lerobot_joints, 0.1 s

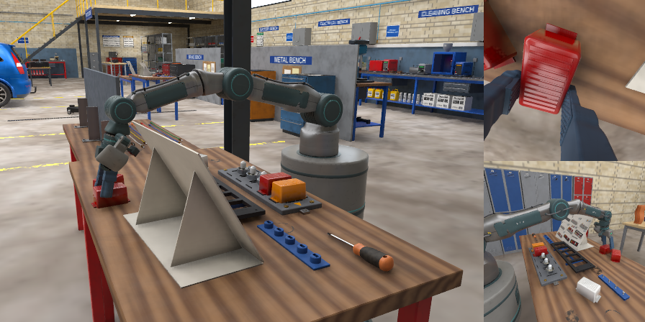R joints -1 69 36 -1 62 0, 856 13 904, 23 0 -97, -2 100 -1, 54. Torso joints 173. Base. Camera 1096 1183 1301, -50 -83 -25, -86 51 1
{"j1.pos": -1.0, "j2.pos": 69.0, "j3.pos": 36.0, "j4.pos": -0.6, "j5.pos": 61.5, "j6.pos": 0.1, "grip.pos": 60, "t1.pos": 173.1, "forward.pos": 0.0, "left.pos": 0.0, "turn_left.pos": 0.0}

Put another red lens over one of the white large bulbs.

{"j1.pos": -1.0, "j2.pos": 68.9, "j3.pos": 36.0, "j4.pos": -0.5, "j5.pos": 61.6, "j6.pos": 0.0, "grip.pos": 52, "t1.pos": 173.1, "forward.pos": 0.0, "left.pos": 0.0, "turn_left.pos": 0.0}
